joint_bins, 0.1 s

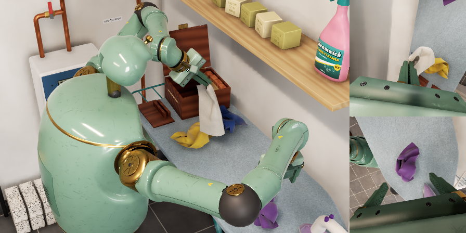R joints 142 67 -124 110 -96 99 -77, 452 -319 1029, 1 20 -98, 100 -9 -1, 110. L joints 132 24 -80 129 126 -124 54, 424 56 1167, 71 -3 -71, -71 3 -71, 2. Torso joints 264. Base. Camera -233 -1173 2016, 33 75 -58, 91 -41 -1

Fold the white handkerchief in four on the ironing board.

128 128 128 128 128 128 128 255 128 128 128 128 128 128 128 7 128 128 128 128
